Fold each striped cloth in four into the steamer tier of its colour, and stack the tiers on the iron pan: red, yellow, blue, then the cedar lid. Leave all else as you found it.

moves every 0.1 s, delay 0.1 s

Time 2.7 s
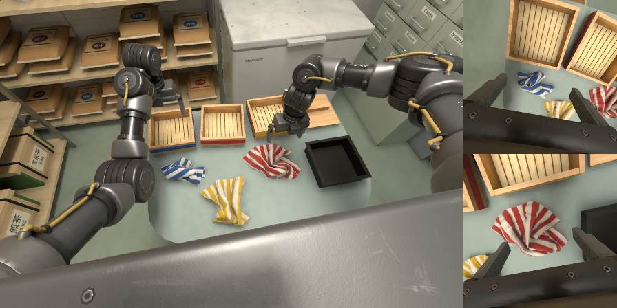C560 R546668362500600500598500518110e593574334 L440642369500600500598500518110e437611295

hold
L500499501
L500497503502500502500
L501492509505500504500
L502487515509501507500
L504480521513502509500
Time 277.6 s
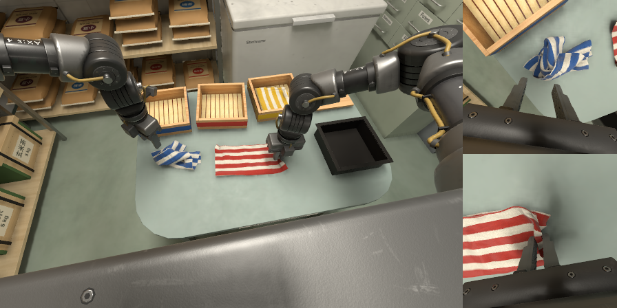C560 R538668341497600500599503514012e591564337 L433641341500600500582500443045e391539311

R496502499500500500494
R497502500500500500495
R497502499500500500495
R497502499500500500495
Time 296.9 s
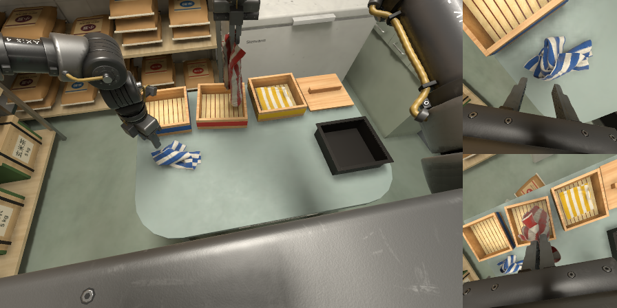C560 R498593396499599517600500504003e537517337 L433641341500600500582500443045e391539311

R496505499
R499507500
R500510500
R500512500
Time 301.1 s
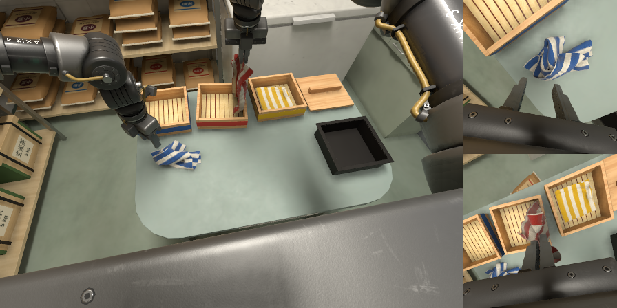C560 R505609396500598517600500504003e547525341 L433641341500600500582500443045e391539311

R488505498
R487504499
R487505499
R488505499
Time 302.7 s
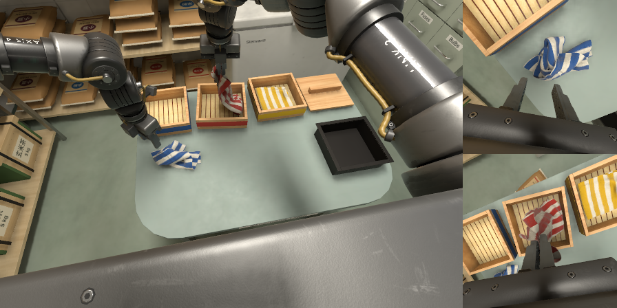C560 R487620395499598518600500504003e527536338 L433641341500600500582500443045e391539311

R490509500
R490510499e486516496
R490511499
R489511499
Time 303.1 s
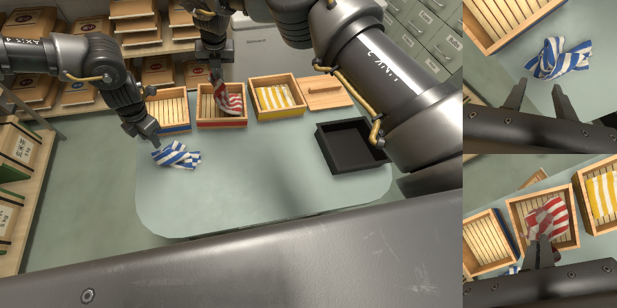C560 R483624395499598518600500504003e522542337 L433641341500600500582500443045e391539311

R490511500
R489511500501500500500
R489512499
R489511499502500500500
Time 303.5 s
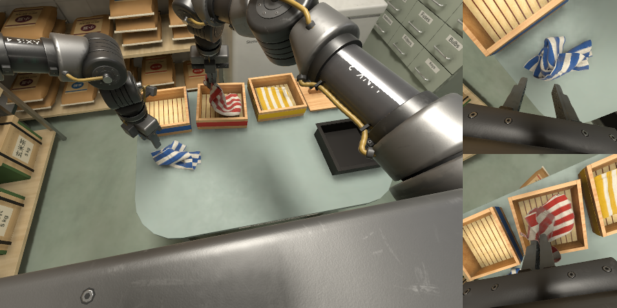C560 R479628394499598518600500504003e516547334 L433641341500600500582500443045e391539311

R489511500
R489511500
R490511500501500500500
R490511499
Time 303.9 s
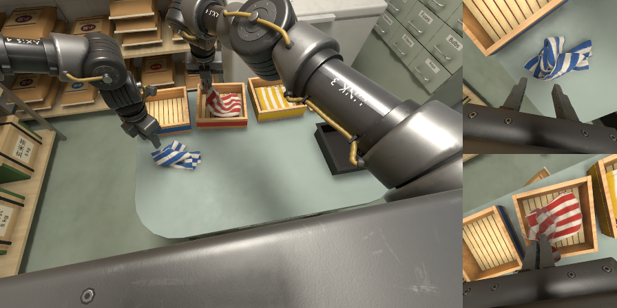C560 R475632394499598519600500504003e509552329 L433641341500600500582500443045e391539311

R491509500502500500500
R492508500
R494506500
R495505500e497504497
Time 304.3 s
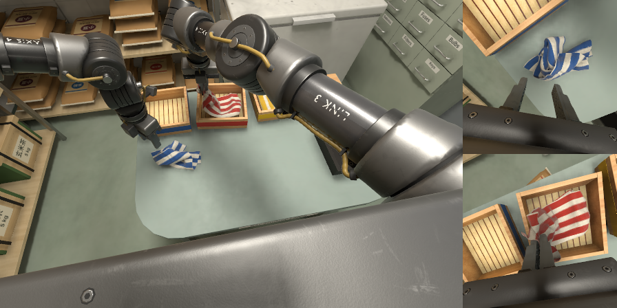C560 R472636394499598521600500504003e505557326 L433641341500600500582500443045e391539311

hold
hold
R500500500
hold
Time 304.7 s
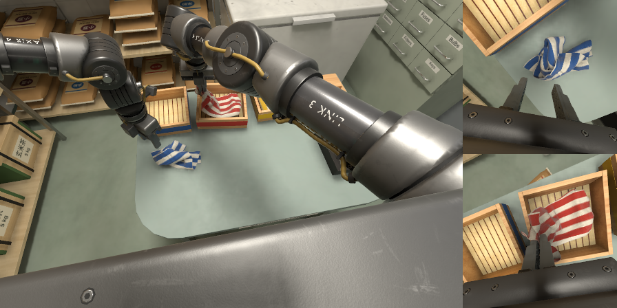C560 R471637394499598521600500504003e505557326 L433641341500600500582500443045e391539311

hold
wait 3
R498501500500500502500
R495502500500499504500
R493503500501499506500
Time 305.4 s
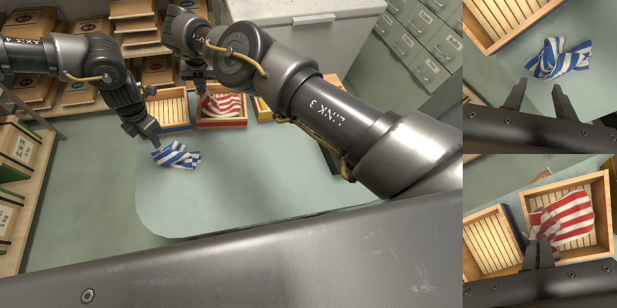C560 R470637394498598521600501504003e505557326 L433641341500600500582500443045e391539311

R491502500501499506500
R491501500501500507500
R490501500501499507500
R492501500501500507500
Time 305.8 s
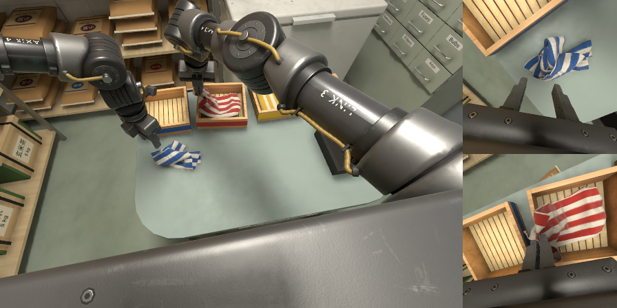C560 R467638394489597522599510506003e511555330 L433641341500600500582500443045e391539311

R494501500500500505500
R496500500500500503500
hold
hold
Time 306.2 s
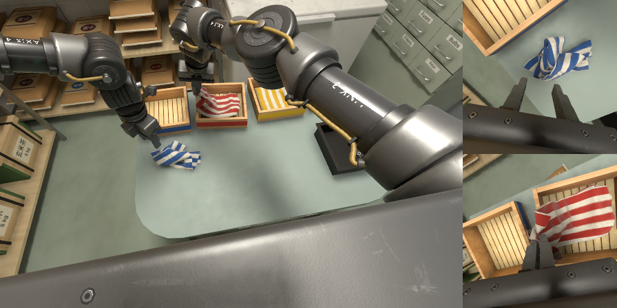C560 R465638394484596522599515506003e514555332 L433641341500600500582500443045e391539311

hold
hold
R501500500
hold
R502500500
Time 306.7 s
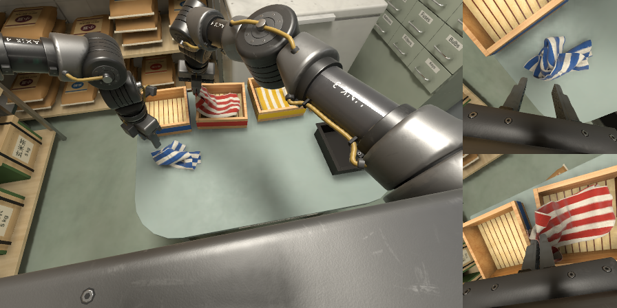C560 R465638394484596522599515506003e514555332 L433641341500600500582500443045e391539311

R505500501500500499500
R509500502500500498500
R511500502499500497500
R513501502499501496500
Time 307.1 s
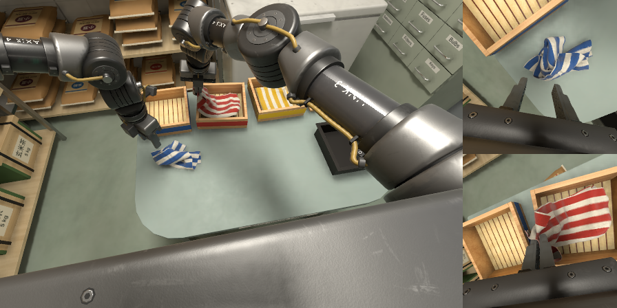C560 R467638395486597522599513506003e515555333 L433641341500600500582500443045e391539311

R513501502499501496500
R514501502500501496500
R514501502500500496500
R515502502499500496500
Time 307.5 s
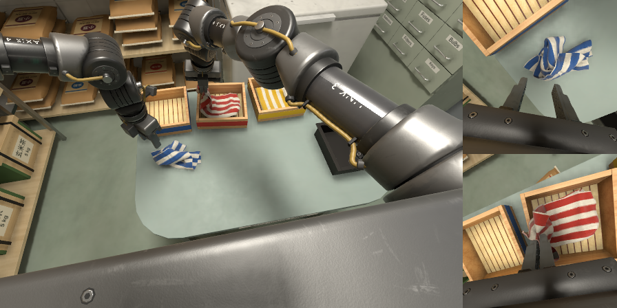C560 R473639396491597522600508505003e514555332 L433641341500600500582500443045e391539311

R516503502499500496500
R516504502499501496500
R516505502499501496500
R516506502499500497500
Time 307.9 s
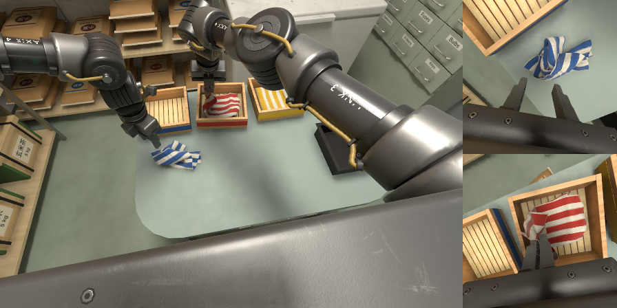C560 R478640397496598520600503504003e514557332 L433641341500600500582500443045e391539311

R516506502499500497500
R515506502499500498500
R513507501
R512508501
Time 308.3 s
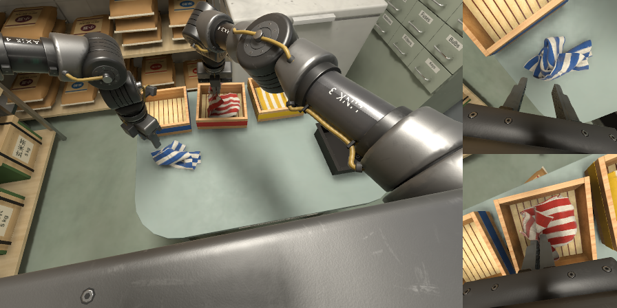C560 R484643397499598519600500505003e516558333 L433641341500600500582500443045e391539311

R512508501499500500500
R511509501
R511509501
R510510500
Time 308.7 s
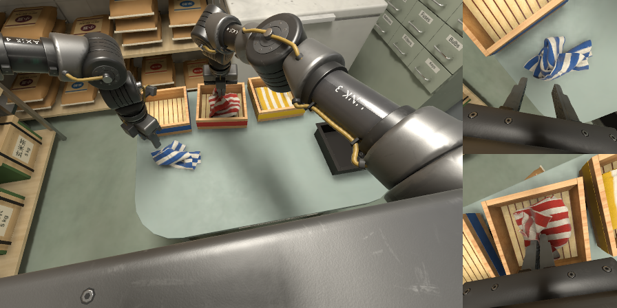C560 R488646398499598518600500505003e520559335 L433641341500600500582500443045e391539311

R509509500499500500500
R509509501
R508509501
R508510500
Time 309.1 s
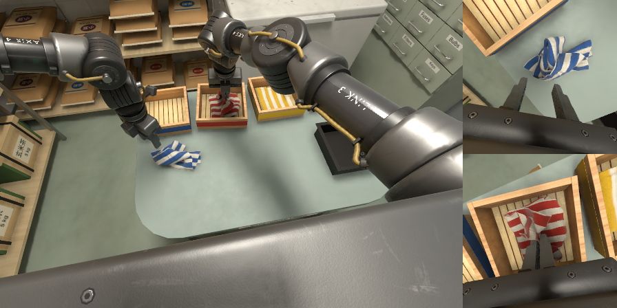C560 R491650398499599517600500505003e522562335 L433641341500600500582500443045e391539311

R507511500
R507511500
R507511501
R506511500e504505501
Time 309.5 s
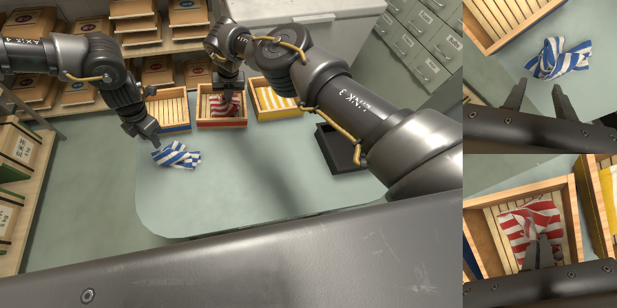C560 R494654398499599517600500505003e524564335 L433641341500600500582500443045e391539311

R505511500
R504510500
R504508500
R502505500
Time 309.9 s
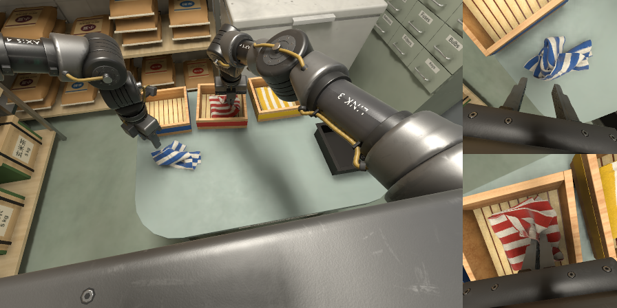C560 R496658398499599517600500505003e524567335 L433641341500600500582500443045e391539311

hold
hold
hold
R502501500500500500510
R504501500500500500513
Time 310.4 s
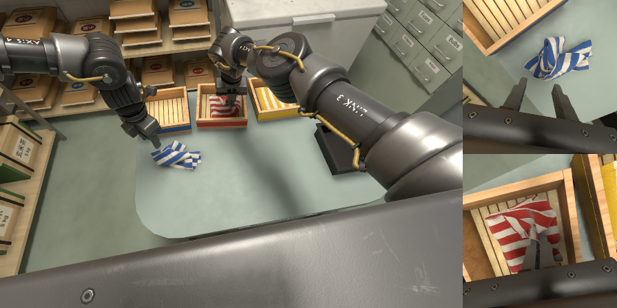C560 R496659398499599517600500505003e524567335 L433641341500600500582500443045e391539311

R505502500
R505501500500500500506
R504502500
R504501500
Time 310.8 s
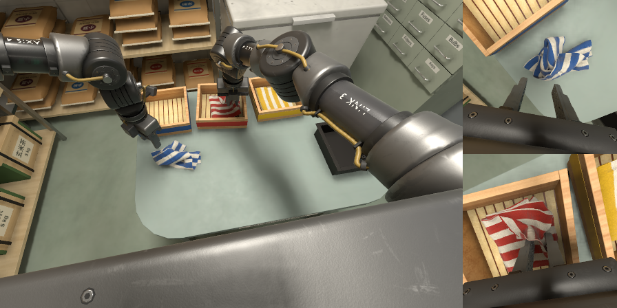C560 R498659398499599517600500505022e526567336 L433641341500600500582500443045e391539311

R502501500
hold
R501498500
R501495500
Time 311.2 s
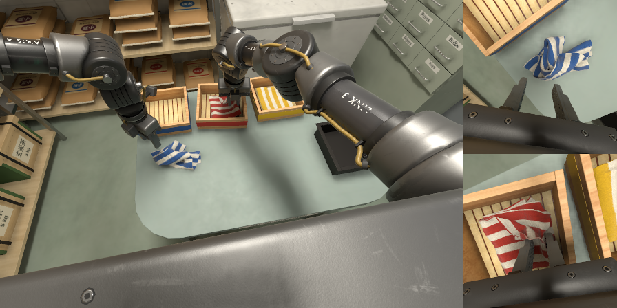C560 R499660398499598517600500505022e527567336 L433641341500600500582500443045e391539311

R502492500
R502490500
R502488500
R501486499
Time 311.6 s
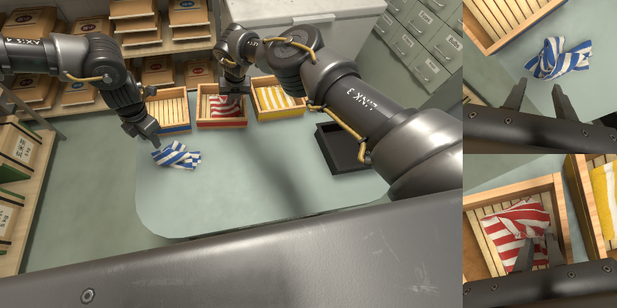C560 R499657398499598517600500505022e530564338 L433641341500600500582500443045e391539311

R500484498
R500482498
R501482498
R500482498
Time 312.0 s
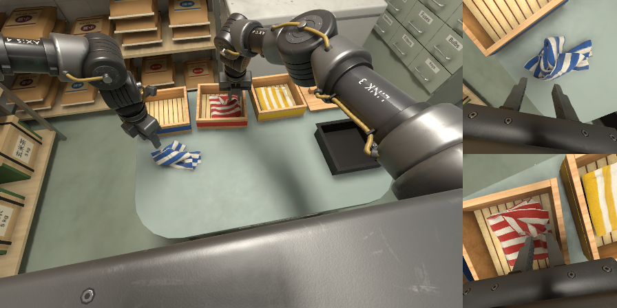C560 R499651398499598517600500505022e534558340 L433641341500600500582500443045e391539311

R501485498
R500488499
hold
hold
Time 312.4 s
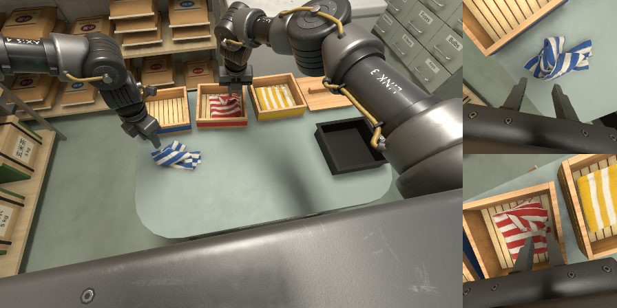C560 R499645397499598517600500505022e536555341 L433641341500600500582500443045e391539311

hold
R499500500500496499500
R499501500500492499500
R498501500501489498500
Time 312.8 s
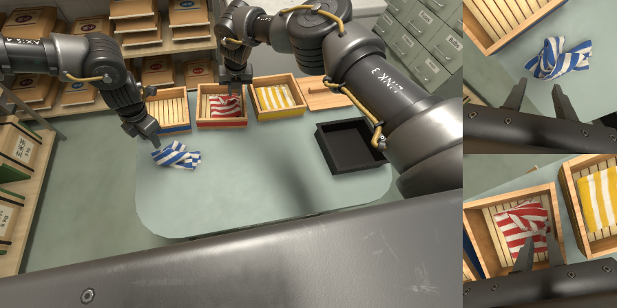C560 R499645397499599517600499509022e536555341 L433641341500600500582500443045e391539311

R497501500501487498500
R496501501501484498500
R496501501501482498503
R496501500501481497500e497495500
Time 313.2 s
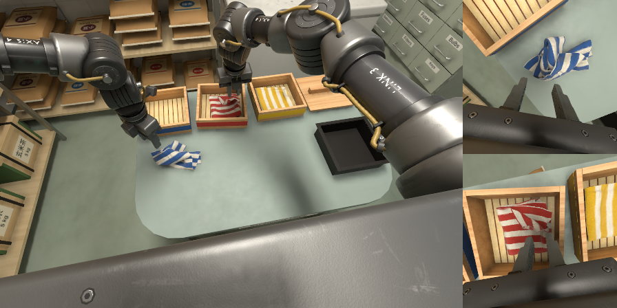C560 R498646398498598518596496529025e535554341 L433641341500600500582500443045e391539311

R496501500501481497500e497493499
R496501501501480497500e496496499
R496502501501480497500e498501498
R496502500501479497500e500504499
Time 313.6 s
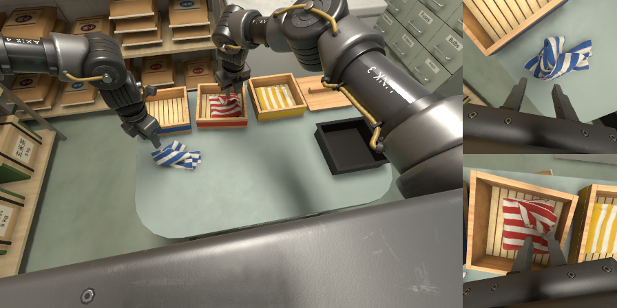C560 R497646398497598519585492552025e534553341 L433641341500600500582500443045e391539311

R496503500501479497500e498501500
R496502501501479497500e498502499
R496502501501480497500e496502499
R496502500501480497500e498504499
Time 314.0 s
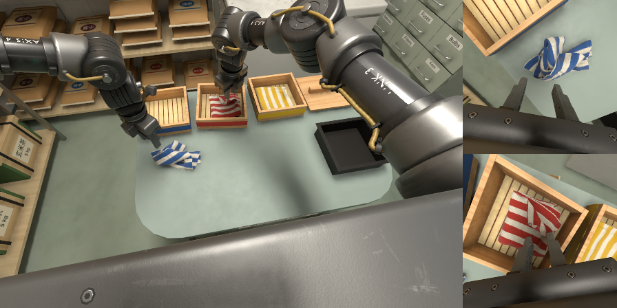C560 R495647398496598519567488573025e533554340 L433641341500600500582500443045e391539311

R496503500501481497503
R496503501501482497500
R496503501501483497500e496505498
R497503501501485498500e498505499
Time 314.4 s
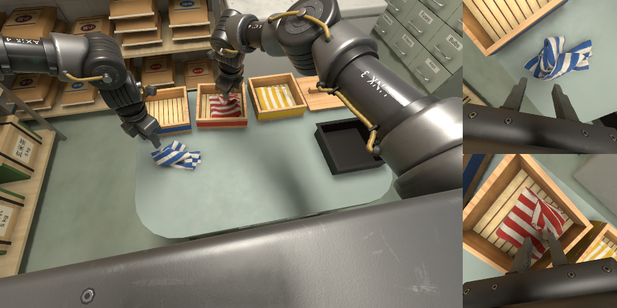C560 R493648398495598520547485587028e532555340 L433640341500600500582500443045e391539311

R498503501501486498500
R499503502501489498500
R499504501501491498500
R498503500500495499500
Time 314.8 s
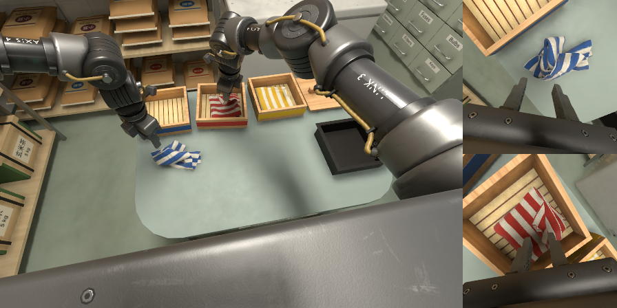C560 R493650399495598520533483593028e531556339 L433641341500600500582500443045e391539311

R499501500
hold
hold
R500503500501499500500
R500508501501498500500
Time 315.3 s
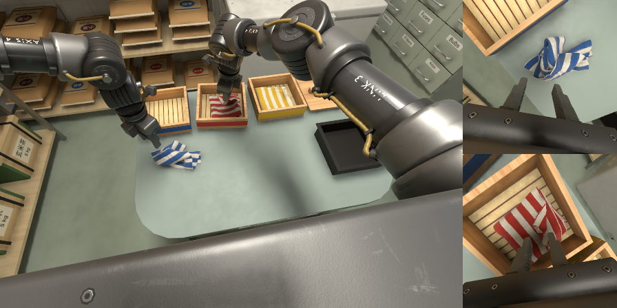C560 R492650399495598520531483594028e530556339 L433641341500600500582500443045e391539311

R499513501500497500500
R499514502500497500500
R499515502500497500500
R499515502501497499500
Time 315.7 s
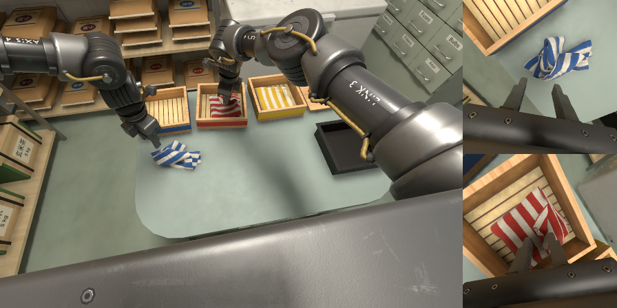C560 R492655400494598520527483595028e528561338 L433641341500600500582500443045e391539311

R499512502501497499500
R499509501
R499505501
hold
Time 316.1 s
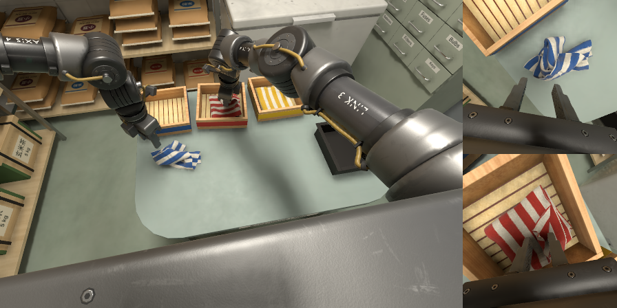C560 R492659400494598520524482595028e525565336 L433640341500600500582500443045e391539311

hold
R500499500500500500492
hold
hold
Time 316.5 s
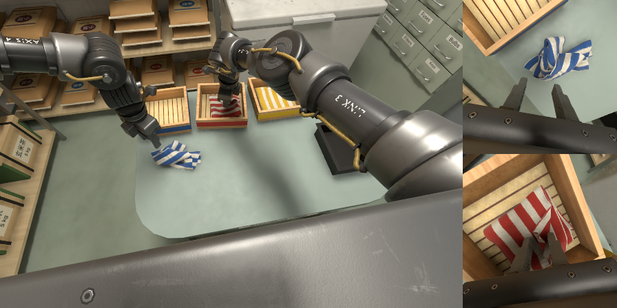C560 R492659400494598520524482595028e524566335 L433641341500600500582500443045e391539311

hold
R500500500500500500492
hold
hold
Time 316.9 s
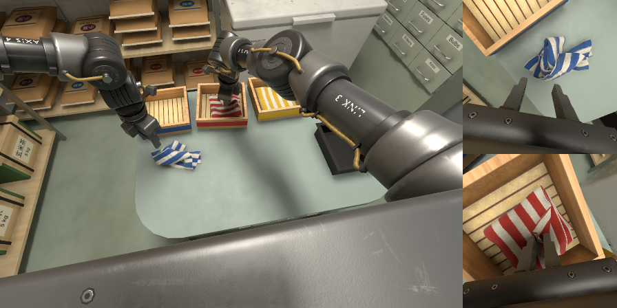C560 R492659400494598520524482595012e524566335 L433641341500600500582500443045e391539311

hold
R500500500500500500494
hold
R500500500500500500505
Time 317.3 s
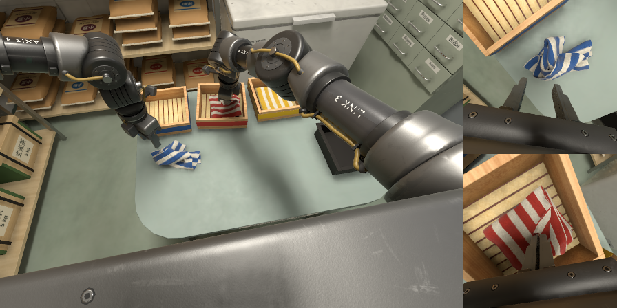C560 R492659400494598520524482595002e524566335 L433641341500600500582500443045e391539311

hold
R500499500500500500495
hold
hold
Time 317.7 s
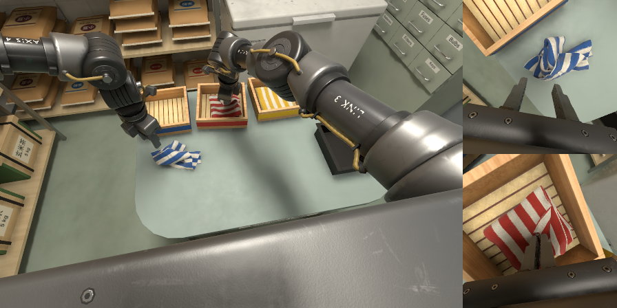C560 R492659400494598520524482595002e524566335 L433641341500600500582500443045e391539311

hold
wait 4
R502498501501502501500
R504496503501503501500
R506493504501505501500
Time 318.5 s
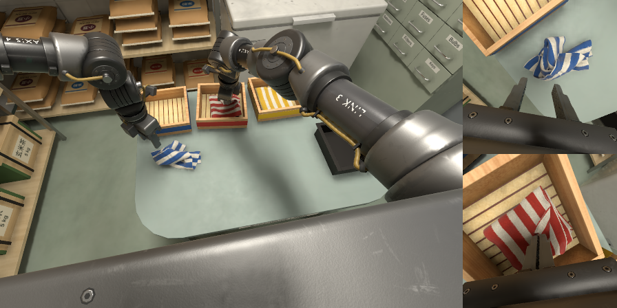C560 R492658401494598521526481595002e526565336 L433641341500600500582500443045e391539311

R506492504501506501500
R507491505502508501500
R508491506502508502500
R507492506502508502500
